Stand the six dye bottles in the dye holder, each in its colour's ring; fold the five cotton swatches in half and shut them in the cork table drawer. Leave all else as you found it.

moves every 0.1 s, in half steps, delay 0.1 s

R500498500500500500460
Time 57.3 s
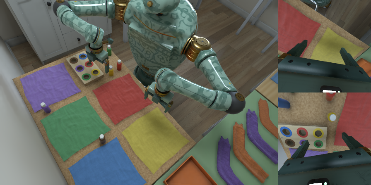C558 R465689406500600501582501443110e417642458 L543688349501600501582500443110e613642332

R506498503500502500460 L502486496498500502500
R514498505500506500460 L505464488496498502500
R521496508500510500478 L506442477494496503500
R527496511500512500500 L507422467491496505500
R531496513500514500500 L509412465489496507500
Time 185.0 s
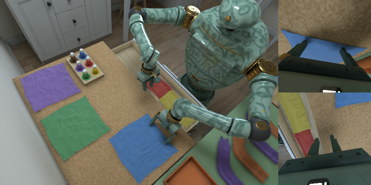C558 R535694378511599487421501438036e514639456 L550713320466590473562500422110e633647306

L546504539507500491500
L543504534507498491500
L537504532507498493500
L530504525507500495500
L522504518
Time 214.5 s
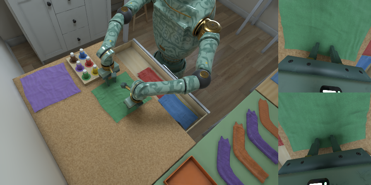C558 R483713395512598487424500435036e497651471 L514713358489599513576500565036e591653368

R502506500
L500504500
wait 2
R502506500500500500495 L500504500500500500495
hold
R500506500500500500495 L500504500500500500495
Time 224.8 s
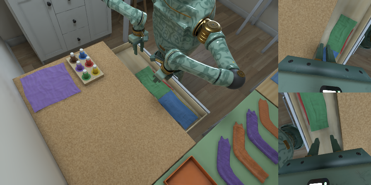C558 R520691441511598486421500438036e468640503 L543687385479596516561500579010e626645365

R457474512 L421462462505476509500
R457474510 L421466464505476511497
R457476510 L417474470505476513500
R457478512 L414484476502474516500
R453480511 L412492479502474518500
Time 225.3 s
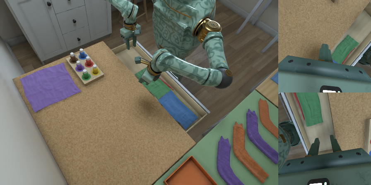C558 R508684444511598486422500438036e465635512 L520678376467593515541500591000e610644364

R453482509 L408496479502474520500
R453484509 L405498481502474520500
R453484509 L403498481502472520500
R453486509 L405498481502472520500
R453486509 L405498481502474520500
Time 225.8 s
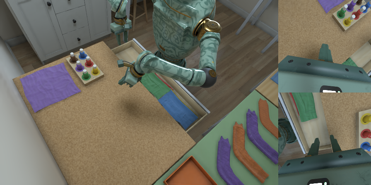C558 R495679447511598486422500438036e463632520 L494677370449586507517503599000e595648366

R453484509 L406498479502474520500
R455484510 L407498481502474520500
R457486508 L413498482500476518500
R463488506 L425498483500478516500
R471490505 L443498486501482514500
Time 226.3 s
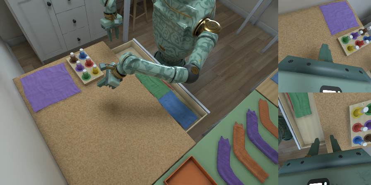C558 R482676449511598486422500438036e462630526 L469677365435576495493501600000e577651373

R480492504 L461498492501488510500
L480498496499494506500
hold
hold
L502498500
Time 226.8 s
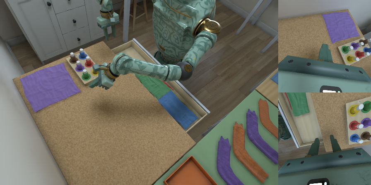C558 R479675450511598487422500438036e462629528 L462677363431572490486500599000e570652377

R500500502 L500500500
R500512500e496518500 L500512500e501508494
R498530500e488536495 L500532500e501524486
R498546498e484546494 L498550498e500538480
R498550498500500498500e484548496 L498552500500500498500e500542480
R502544502e484546496 L502542500e502540480
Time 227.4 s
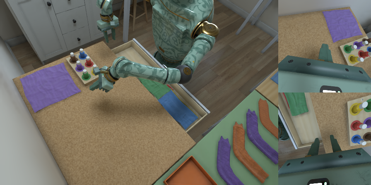C558 R478681449511599487421500438036e460636527 L462684363432572490486500599000e571657375

R504536504e484542498 L504534502e504538478
R504524502500500502500e486536497 L504522502500500502500e504534476
Re490520497 L502504502e504518484
R502496502 L502492502
hold
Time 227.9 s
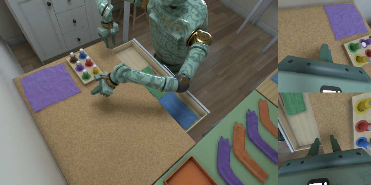C558 R478690449511598487422500438036e456646526 L462693363432572490485500599000e571666369

hold
R500502500500500500500 L500504500500500500500
hold
R504500498 L504498498 B500500499
R505500494500498500500 L509498495 B500500497
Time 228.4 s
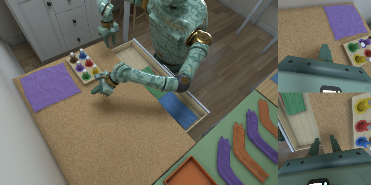C558 R478689450511598486422500438036e456646526 L462692363431572490485500599000e571666369

R505500490 L513500489500498500500 B500500494
R507498487500496500500 L517500486500496500500 B500500492
R512498483500496500500 L522498482500496500500 B500500490
R514500479500496500500 L528498477500494500500 B500500488
R514500477500494500500 L531500473500494500500 B500500486
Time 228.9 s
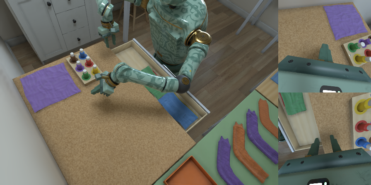C558 R479689449511599487422500438036e457645526 L462692363431572490486500599000e571666368

R514500475498492500500 L535500471500494500500 B500500484
R517498471498492500500 L540498466500492500500 B500500482
R517498468500492500500 L542498464500492500500 B500500481
R519498466500492500500 L542500462500492500500 B500500480
R520500464500492500500 L546500460500492500500 B500500478
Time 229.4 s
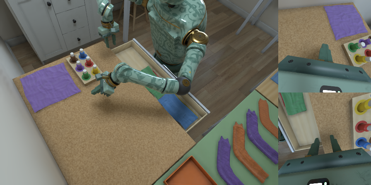C558 R479690449511598487422500437036e459645527 L463692363431572489485500599000e572667366

R520500464500492500500 L548498460500492500500 B500500477
R522498464500490500500 L548498458500490500500 B500500477
R524498462498490502500 L548498456500490500500 B500500477
R522500462498492502500 L548498456500490500500 B500500477
R522500462500492500500 L550500457500490500500 B500500477
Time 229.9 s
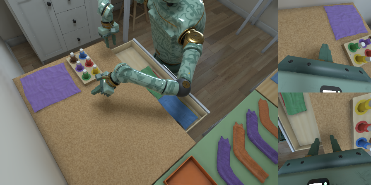C558 R479690449511599487422500437036e463644527 L463692363431572490485500599000e572667364

R522498462500490500500 L548500458500492498500 B500500477
R520498464498490500500 L546498460500492498500 B500500478
R519498468498492500500 L544498462500492500500 B500500479
R519500468500492500500 L544500462500492500500 B500500480
R517500470500492500500 L540498466500492500500 B500500482
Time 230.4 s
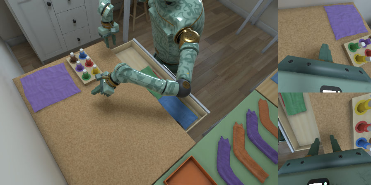C558 R479690449511598486422500438036e468644528 L463692363431572490485500599000e572667362

R515498471500494500500 L535498469500492500500 B500500483
R514498477500494500500 L531498475500494500500 B500500485
R514498479 L528500477500496500500 B500500487
R512498483498496502500 L524500478500496500500 B500500489
R507498487498496502500 L518498484 B500500491
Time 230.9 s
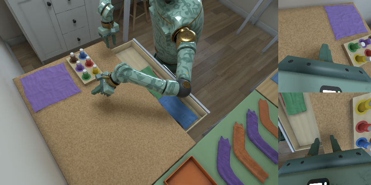C558 R479690449511598487422501438036e472643528 L463692363431572490485500599000e572666362

R505500490500498500500 L513498489500498500500 B500500493
R505500492 L511498493 B500500496
R504498496500498500500
hold
hold
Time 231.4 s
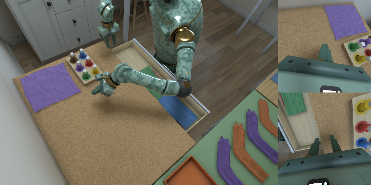C558 R479690449511598486422500438036e473643528 L463692363431572490486500599000e572666362

L482500498
L460500494500498502500
L438502492
L427504489500496502500
L421504488
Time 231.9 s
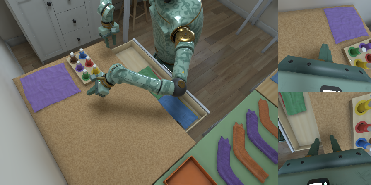C558 R479690449511598486422500437036e473643528 L455692361431571490485500599000e564667364

L419504488498496504500
L417504490498496504500
L420508494498496504500
L423514509
L428520521500498502500
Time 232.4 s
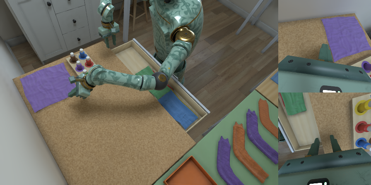C558 R479690449511598486422500437036e473643528 L433695359430570487482500598000e542668373

L439524528
L451524531
L463520527
L474514518
L487504509
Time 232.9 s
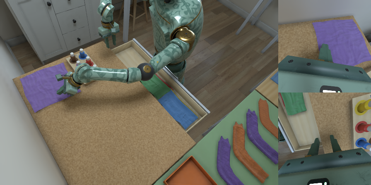C558 R479690449511598486422500437036e473643528 L417701365430570487481500598000e527669387

hold
L502498502
hold
L500502500
L498518498
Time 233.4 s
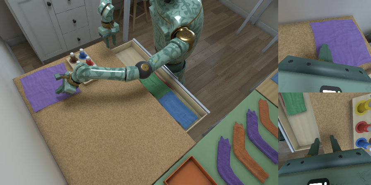C558 R479690449511598486422500437036e473643528 L415702367429570486481500598000e525669389

L496536498
L496542498
L498536498
L500524498
L500512498
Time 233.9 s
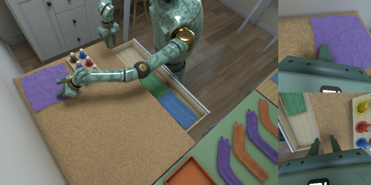C558 R479690449511598486422500437036e473643528 L414711366429570486481500598000e523672391

hold
hold
hold
L509502491
L518502480
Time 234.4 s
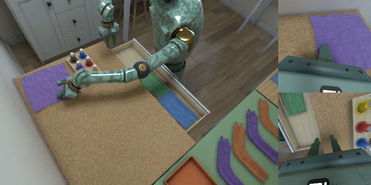C558 R479690449511598486422500437036e473643528 L415712365429569486481500598000e524673391

L529502467
L534502459
L536502455
L539502454
L539500454
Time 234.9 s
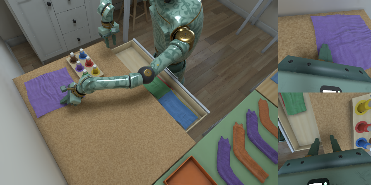C558 R479690449511598486422500437036e473643528 L422712356429569486481500598000e530674385

L536500455
L536500455
L536500457
L536500457
L536500455
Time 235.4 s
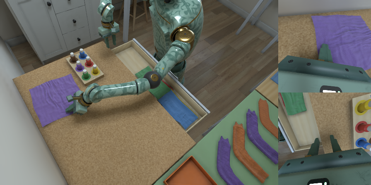C558 R479690449511598486422500437036e473643528 L432712343429569487481500598000e539675377

L536500455
L536500457
L536500457
L536500457
L534500457
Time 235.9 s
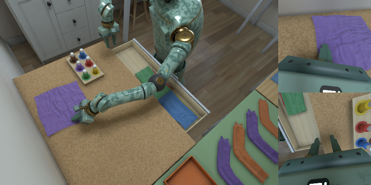C558 R479690449511598486422500437036e473643528 L441712332429569487481500598000e544675374

L535500455
L534500457
L534500457
L532500461
L530500465
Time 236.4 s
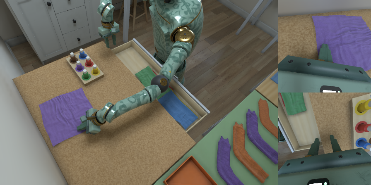C558 R479690449511598486422500437036e473643528 L450712321429569487481499598000e547674372

L523500472
L516500481
L507500493
hold
L500500500
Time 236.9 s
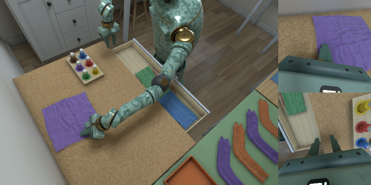C558 R479690449511598486422500437036e473643528 L455712315429569487481500598000e547672371

hold
L500498500
L500482502
L501464508498498500500
L502456522500494498500
L504460539503488494500
L506474559505482490500
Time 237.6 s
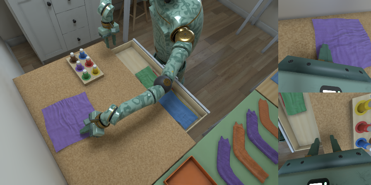C558 R479690449511598486422500437036e473643528 L455706317430570485479500598000e551671369

L509486573505476488500
L511488577505472488500
L511488577505472488500
L507490569505476488500
L506492561505480488500
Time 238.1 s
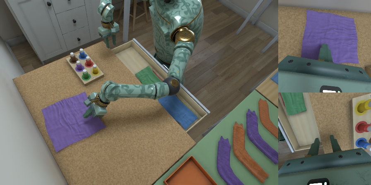C558 R479690449511598486422500437036e473643528 L457702336442577473457500590000e559668366

L505492549505484490500
L505494535505488494500
L502496518
L501498506
hold
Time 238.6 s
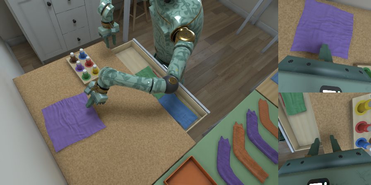C558 R479690449511598486422500437036e473643528 L458700347451582469445500584000e556666366

hold
L502510498500498500540
L502524498500496500540
L500532498500498500540
L500532498500500500540
L502532498500500500540
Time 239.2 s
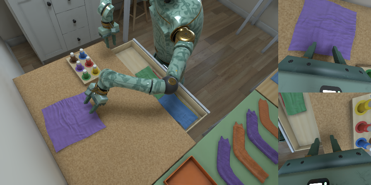C558 R479690449511598486422500437036e473643528 L458705347452582468444500583055e556667367

L502532498500500500529
L500526500
L502516502
L511506507500498498500
L525504514502498496500
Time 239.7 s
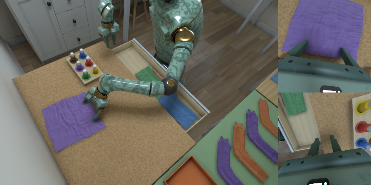C558 R479690449511598486422500437036e473643528 L458712347452582468444500583110e557671367

L536504522504498496500
L544504526505498494500
L547504529505498492500
L549504531507498493500
L547504531507498493500
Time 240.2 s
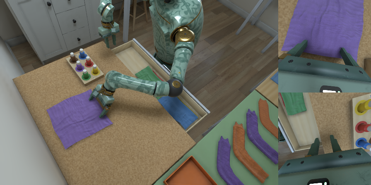C558 R479690449511598486422500437036e473643528 L467713352456584469443500582110e564670364

L549504531505498492500
L547504531505498492500
L549504531507498491500
L549504531507498491500
L547504531507498493500
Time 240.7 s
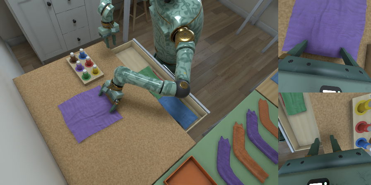C558 R479690449511598486422500437036e473643528 L480713361462588472442500581110e573668362

L549504531507498493500
L549504531505498492500
L549504531505498492500
L549504531507498493500
L547504531507500493500
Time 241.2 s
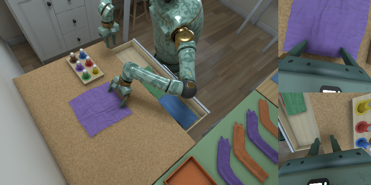C558 R479690449511598486422500437036e473643528 L491713368466591475440500580110e580666361

L549504531507498491500
L549504531507498491500
L549504531507498493500
L549504531505498492500
L549504531505498492500
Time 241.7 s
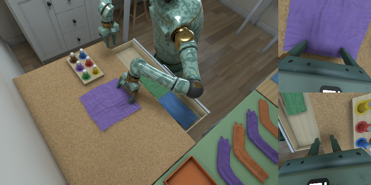C558 R479690449511598486422500437036e473643528 L504713376472593478440500580110e587664361

L549506531507498493500
L547506531507498493500
L545506529505498492500
L540506524505498492500
L532506519
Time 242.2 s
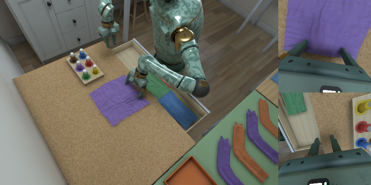C558 R479690449511598486422500437036e473643528 L515713383477595481438500579110e593663362

L525506514505500494500
L515504510
hold
hold
L500482498
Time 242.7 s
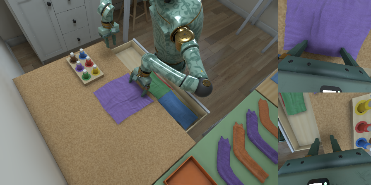C558 R479690449511598486422500437036e473643528 L520713386479596483438500578110e596662362

L499462494
L497462486500510500500
L500476482500522498500
L500488482498530498500
L499494486498534498500
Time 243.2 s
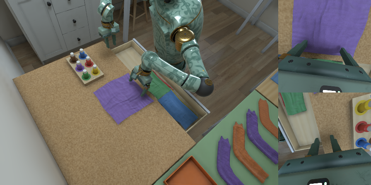C558 R479689449511598486422500437036e473643528 L520706384479597486444500583110e597660362

L502496484500534498500
L504498480500534498500
L502498480500534498500
L502496480498534498500
L502496478498534498500
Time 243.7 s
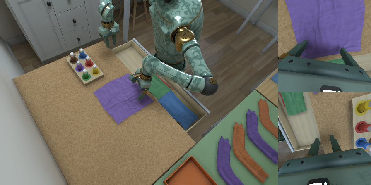C558 R479690449511598486422500437036e473643528 L520705379478597493474501597110e602659363

L502496480500534498500
L504498480500534498500
L504498480498534498500
L502496480498534498500
L502496480500534498500
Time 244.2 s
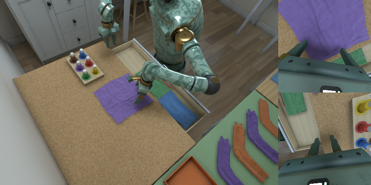C558 R479690449511598486422500437036e473643528 L520705372478598500510502599110e604658364

L504496480500534498500
L504496480498534498500
L504498478498534498500
L504498478500534498500
L504496480500534498500
